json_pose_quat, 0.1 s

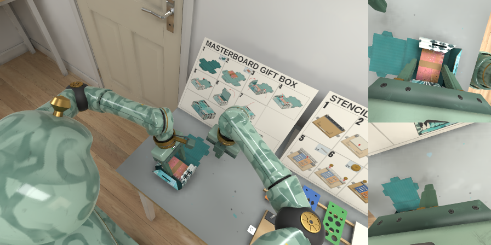R 568 -103 42, 1 3 -100, -2 -100 -3, 0. L 449 -4 29, 0 -34 -94, -100 0 0, 64. Base. Camera 176 -185 748, 49 30 -82, 59 -81 6
{"right": {"position": [0.568, -0.103, 0.042], "rotation": [0.014, -1.000, 0.009, -0.002], "gripper": 0.000}, "left": {"position": [0.449, -0.004, 0.029], "rotation": [0.123, 0.698, -0.695, 0.121], "gripper": 0.064}, "base": [0.000, 0.000, 0.000]}

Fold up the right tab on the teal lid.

{"left": {"position": [0.467, 0.000, 0.049], "rotation": [0.124, 0.698, -0.695, 0.121]}}
